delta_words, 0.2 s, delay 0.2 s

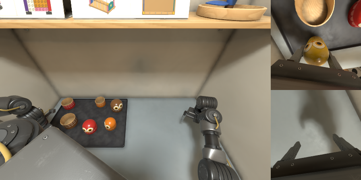R 372 633 354, 0 100 0, 88 0 -48, 110. L -510 649 289, 0 100 0, 90 0 -43, 71. Base. Head 29 43. Camera 734, 0 68 73, 100 0 0

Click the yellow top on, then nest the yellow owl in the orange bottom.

R right 1 up 1 near 1 tipaway 0 L right 33 up 75 away 50 ccw 2 close 10 B500500500
